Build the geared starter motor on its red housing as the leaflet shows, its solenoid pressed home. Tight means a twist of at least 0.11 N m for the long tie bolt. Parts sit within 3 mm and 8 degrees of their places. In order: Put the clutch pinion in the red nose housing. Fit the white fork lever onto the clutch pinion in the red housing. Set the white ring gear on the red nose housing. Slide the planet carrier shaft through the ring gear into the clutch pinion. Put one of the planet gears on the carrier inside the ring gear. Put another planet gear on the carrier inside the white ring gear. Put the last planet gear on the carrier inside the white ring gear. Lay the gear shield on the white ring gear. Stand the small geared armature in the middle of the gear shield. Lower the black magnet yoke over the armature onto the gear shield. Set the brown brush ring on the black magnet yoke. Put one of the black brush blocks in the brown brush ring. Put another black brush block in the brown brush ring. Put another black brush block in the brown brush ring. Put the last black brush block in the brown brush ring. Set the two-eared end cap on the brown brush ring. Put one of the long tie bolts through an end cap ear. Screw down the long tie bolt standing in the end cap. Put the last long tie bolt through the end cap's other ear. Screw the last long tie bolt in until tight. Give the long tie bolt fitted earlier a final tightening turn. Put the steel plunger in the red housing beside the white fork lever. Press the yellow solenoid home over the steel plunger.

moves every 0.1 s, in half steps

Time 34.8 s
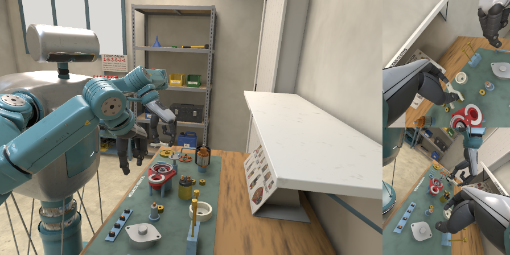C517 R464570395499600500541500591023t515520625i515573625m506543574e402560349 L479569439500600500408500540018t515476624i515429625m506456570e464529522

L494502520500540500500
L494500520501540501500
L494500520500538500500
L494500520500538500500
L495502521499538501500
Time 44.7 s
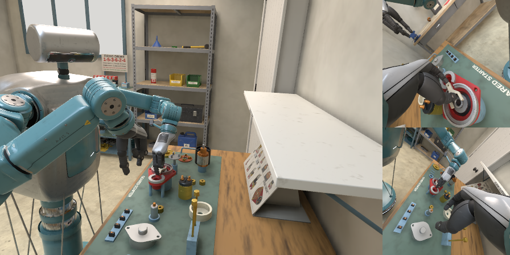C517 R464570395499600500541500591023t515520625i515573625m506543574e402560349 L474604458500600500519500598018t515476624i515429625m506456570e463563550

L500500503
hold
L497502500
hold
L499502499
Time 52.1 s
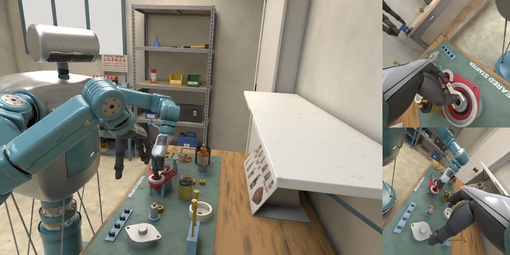C517 R464570395499600500541500591096t515489623i522603625m505597626e402560349 L474606458502599512519488597023t515480624i515426625m506457574e465560545

Ri502503499
hold
Rm500502500
hold
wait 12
R511510506500502500500t500506502i500495501m500495500 L501482501
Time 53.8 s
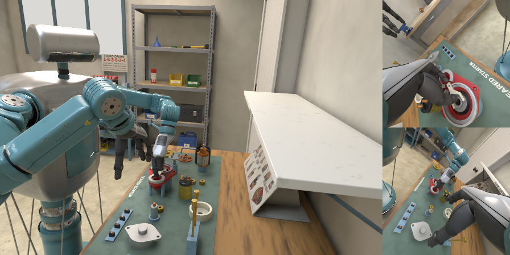C517 R464570395499600500541500591096t515488623i523605625m507607625e402560349 L474606458502599512519488597023t515480624i515426625m506457574e465560545

R525522514500506500500 L503466506500496500500t500503500i500497500
R543536525500512500500i500496500m500495500 L514466523499486499500t500509500i500492500
R558546533500516500500t500506501i500503499m500499500 L526474541497478500500t500514500i500487500
R566556539500516500500t501522503i500497501m500491501 L537480559496470501500i500489500e489486561
R569558542500516497500t500500499i501504498m500498500 L543482564494466500500i500493500e483486569
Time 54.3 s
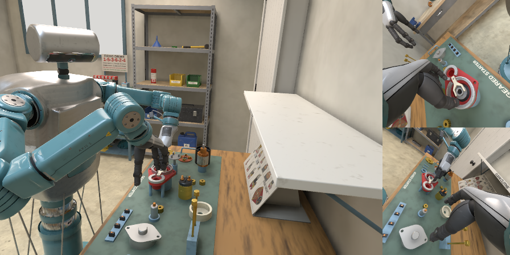C517 R476580402499600500550501586083t515500626i523596627m507600626e410565354 L479599466500599511504489599041t515492625i515414625m506457574e464556553

R569558542500518497500t500510501i501500500m500493500 L543484567494464500500
R570558541500520497500t500489498i501508498m500503500 L543488567494464500500
R570560541500518500500i500505498m500503500 L543492567494464500500
R570560541500518500500i500504498 L543494567496464499500
R572560542500518497500 L543494567494464497500
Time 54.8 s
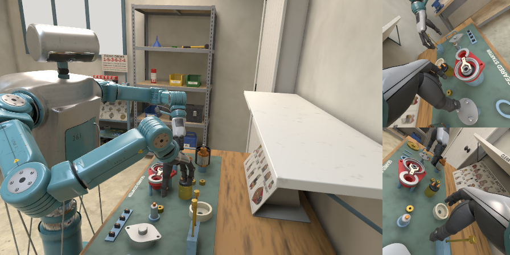C517 R494596413499600500564501577088t515496625i524599626m507599626e420572365 L490596483498600505472495596045t515495624i515412625m506457574e458555570

R570558541500518497500 L543496567494464497500
R569556539499518499500 L540500564497464497500
R563552536499518499500 L537500559497468497500
R551542529500514497500 L529500544497476497500
R535528519500508497500 L518500530499484499500e487490521
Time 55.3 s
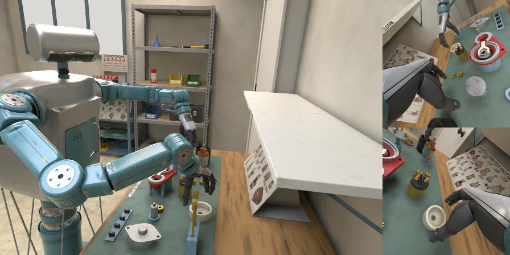C517 R510610422500600500574500567090t515495625i524599625m507599626e430576378 L500595499500600501445499584045t515495624i515412625m506457574e451555581

R518512507 L508500514499492499500e494490511
R506504503500502500500 Le497496506
hold
hold
hold
hold
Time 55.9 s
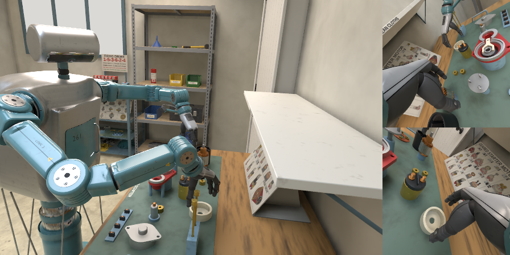C517 R513611424500600500576500565090t515495625i524599625m507599626e431576380 L501595501500600500442500582045t515495624i515412625m506457574e450554582

R500516500
R500532500
R500542500
R500542500e493512501
R500536500e494508500
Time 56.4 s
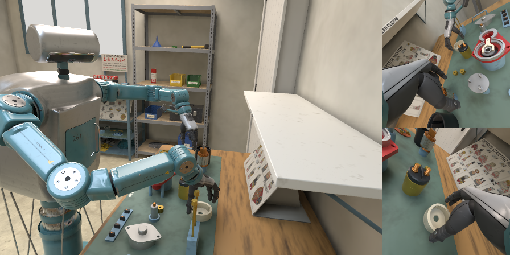C517 R513619424500600500576500565090t515495625i524599625m507599626e430579381 L501595501500600500442500582045t515495624i515412625m506457574e450554582

R499526499
hold
R500504500
hold
Rt500504500i500495500m500496500
hold
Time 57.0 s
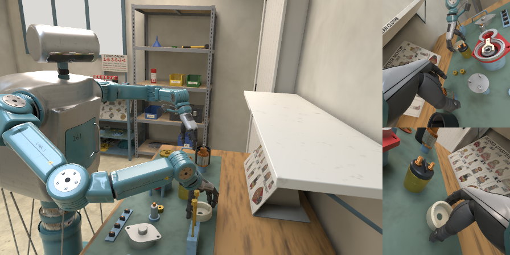C517 R513622424500600500576500565085t515497625i524596626m507598626e429580381 L501595501500600500442500582045t515495624i515412625m506457574e450554582

Rt500504500i500495500m500496500
Rt500504500i500496500m500496500
Ri500495500m500496500
Rt500503500i500495500m500496500
Rt500503500i500495500m500495500
Rt500503500i501500500m500495500
Rt500498500i500501500m500495500
Rt500501500i500499500m500499500
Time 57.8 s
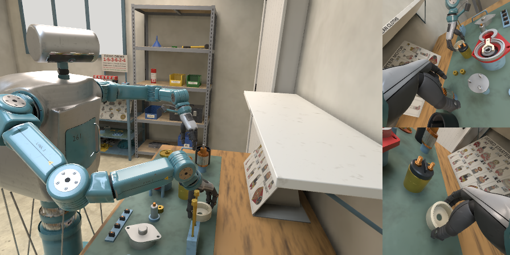C517 R513622424500600500576500565073t515501625i524590625m506588626e429580381 L501595501500600500442500582045t515495624i515412625m506457574e450554582

Rt500507500i499496500m500498499
Rt500514500i499493500m500496499
Rt500514500i500493500m500494499
Rt500514500i500492500m500492499
hold
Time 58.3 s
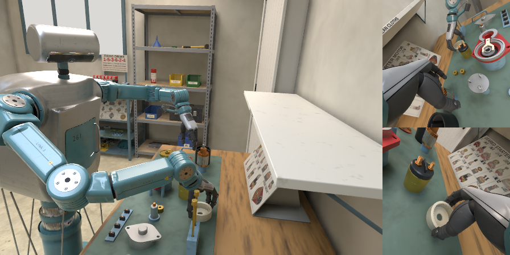C517 R513622424500600500576500565070t515504625i524588625m506588625e429580381 L501595501500600500442500582045t515495624i515412625m506457574e450554582

Ri499492500
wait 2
R499482501
R497462503
R491440511
R483426522
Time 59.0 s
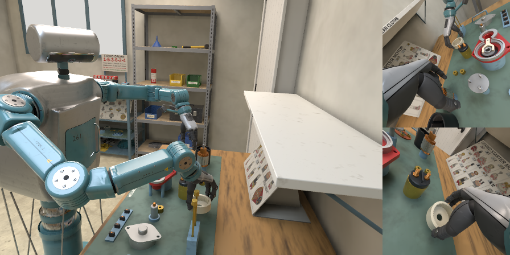C517 R511614425500600500576500565070t515504625i524588625m506588625e430578380 L501595501500600500442500582045t515495624i515412625m506457574e450554582

R473412532
R467410538
R457420550
R447438563
R435464574
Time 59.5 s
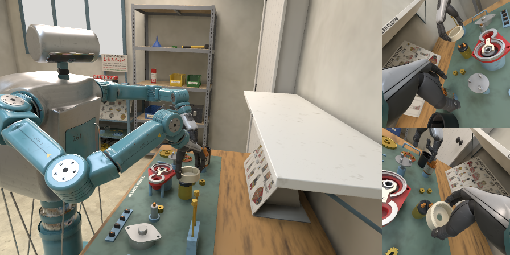C517 R500594438500600500576500565070t515504625i524588625m506588625e432572379 L501595501500600500442500582045t515495624i515412625m506457574e450554582

R431484578
R428498581
R430504582t502513500m500493500
R432516580
R437524575e505520528
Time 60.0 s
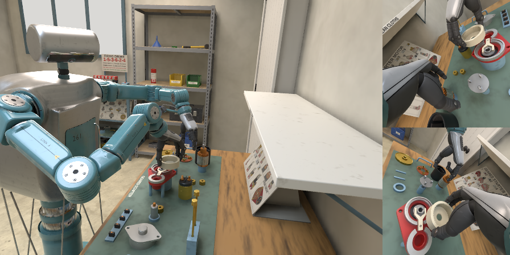C517 R482595459500600500576500565070t516503625i524588625m506588625e433576384 L501595501500600500442500582045t515495624i515412625m506457574e450554582

R448528559
R464522541
R483514520
R494504508
hold
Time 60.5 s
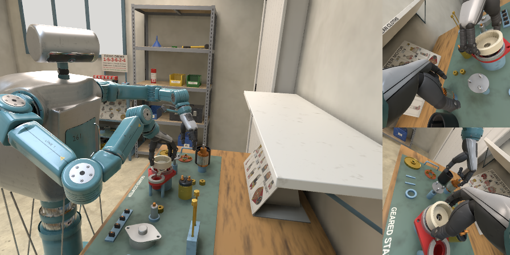C517 R475599467500600500576500565070t516503625i524588625m506588625e433580388 L501595501500600500442500582045t515495624i515412625m506457574e450554582

Rt499514500
hold
hold
hold
R503510500
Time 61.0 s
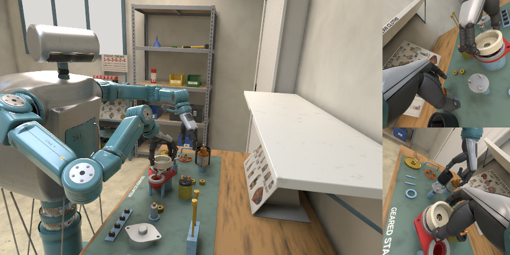C517 R476599467500600500576500565070t515503624i524588625m506588626e433580388 L501595501500600500442500582045t515495624i515412625m506457574e450554582

R503518500
R503522500
R500518500
R500510500
hold
hold
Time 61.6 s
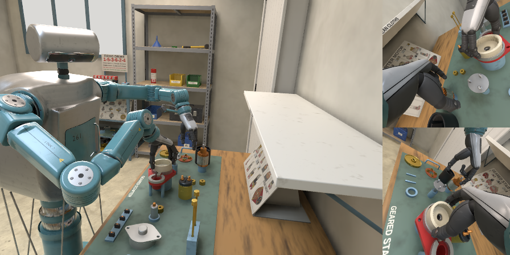C517 R476603467500600500576500565070t515503624i524588625m506588625e432581388 L501595501500600500442500582045t515495624i515412625m506457574e450554582

R500498500
R500492500
R500486500
R500482500
hold
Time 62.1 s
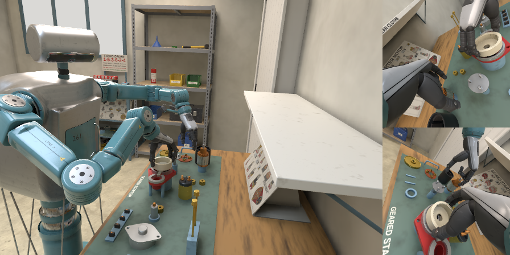C517 R476600467500600500576500565070t515503624i524588625m506588625e433580389 L501595501500600500442500582045t515495624i515412625m506457574e450554582

R500494500
hold
hold
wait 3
R500504500t502514500
R501508501501500501500
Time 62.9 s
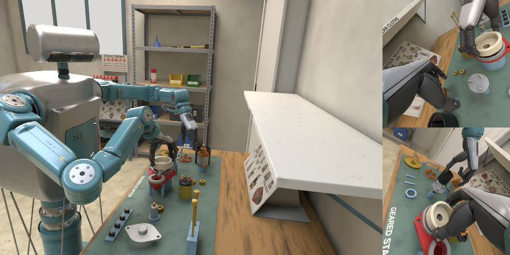C517 R476600467500600500576500565070t516503624i524588625m506588625e433580389 L501595501500600500442500582045t515495624i515412625m506457574e450554582

R501508501
R500506500
hold
R500504500
hold
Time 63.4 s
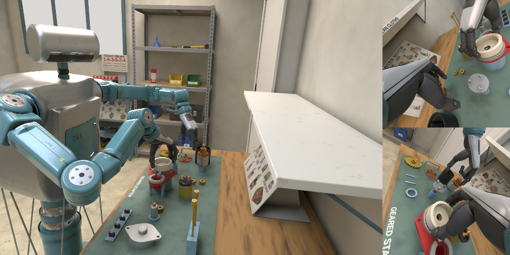C517 R476602467499600500576500565070t516503625i524588625m506588625e433581389 L501595501500600500442500582045t515495624i515412625m506457574e450554582

R500504500
Rt499514500
R499502501
R497502500
R499502499
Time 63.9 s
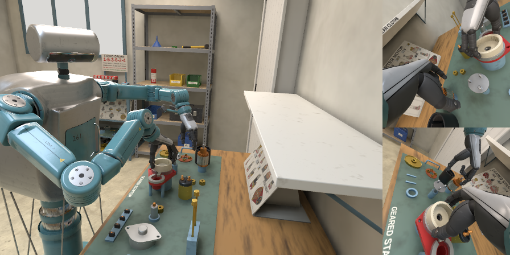C517 R476602467499600500576500565070t515503624i524588625m506588626e432581389 L501595501500600500442500582045t515495624i515412625m506457574e450554582

R501500499
R503500500
R501500501
R499502501
hold
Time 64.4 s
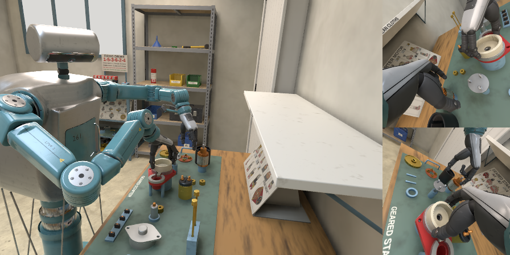C517 R476603467499600500576500565070t515503624i524588625m506588626e432582388 L501595501500600500442500582045t515495624i515412625m506457574e450554582

R499502499
R500502500
R500504500
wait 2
Rt501510500i499494500m500495499
Rt500503500i500498500m500498500
Rt500499500i500501500m500501500
Rt500499500i500502500m500502500
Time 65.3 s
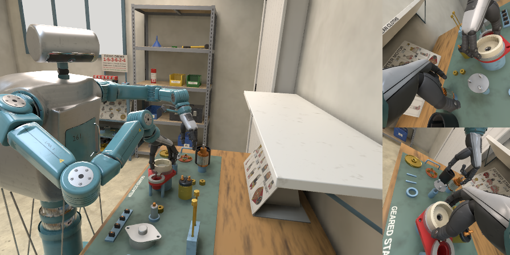C517 R476603467499600501576500565073t515501624i524589625m506589625e432582388 L501595501500600500442500582045t515495624i515412625m506457574e450554582

Rt500499500i500502500m500502500
Rt500498500i500503500m500503500
Rt500496500i500504500m500504500
Rt500497500i500504500m500504500
Rt500499500i500503500m500503500
Rt500501500
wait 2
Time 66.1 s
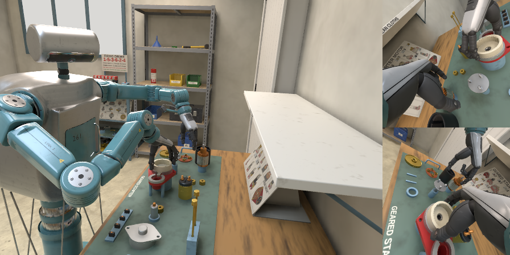C517 R476603467499600500576500565081t515498624i524595625m506595625e432582388 L501595501500600500442500582045t515495624i515412625m506457574e450554582

R500484500 L487500493
R503466497t500504500i500497500m500497500 L470500487500504500500
R507460482t500509500i500491500m500492500 L451500478499508499500
R513468459500502500500t500513500i500488500m500488500 L438502474496510499500
R521480432500504500500t500513500i500488500m500488500 L445502475497508500500
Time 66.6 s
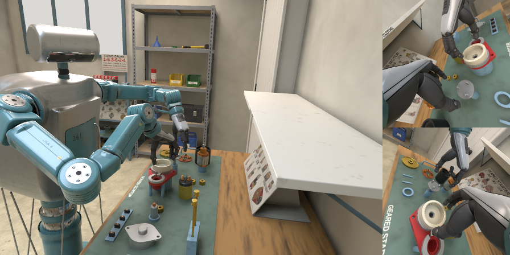C517 R478596461499600501576500565061t515509624i524585625m506585625e433578386 L490595496501600498447502585045t515495624i515412625m506457574e449554583

R530492413500506500500t500512500i500488500m500488500 L461500482500506500500
R534498403499506499500t500506500i500494500m500493500 L479500490500504500500
R534500400499506499500i499498500m500498499
R533500401500506500500t500499500i500498500m500498500
R530502407500506500500t500503500i500496500m500496500
